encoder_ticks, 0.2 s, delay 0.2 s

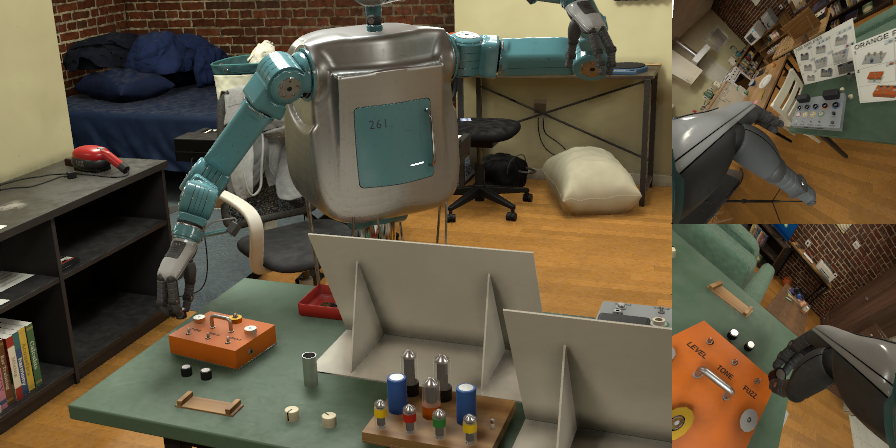R joints -18 35 33 108 17 -74 41, 313 -589 100, 0 -1 -100, 58 -81 0, 14, tips 15 31 124, 24 60 125, 6 61 125. L joints 82 58 -28 119 76 -115 45, 415 315 492, 0 0 -100, -100 0 0, 96, tips 15 12 123, 21 -106 124, 4 -106 125. Torso joints 388. Base. Camera 1996 -953 807, -88 37 -31, 41 91 -6
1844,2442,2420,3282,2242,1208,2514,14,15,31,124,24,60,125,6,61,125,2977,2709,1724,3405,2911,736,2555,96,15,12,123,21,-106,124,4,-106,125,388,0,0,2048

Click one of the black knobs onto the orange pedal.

1859,2425,2388,3262,2212,1230,2524,0,16,42,121,22,54,124,6,55,123,2977,2709,1724,3405,2912,736,2556,96,15,12,123,21,-106,124,4,-106,125,388,0,0,2048
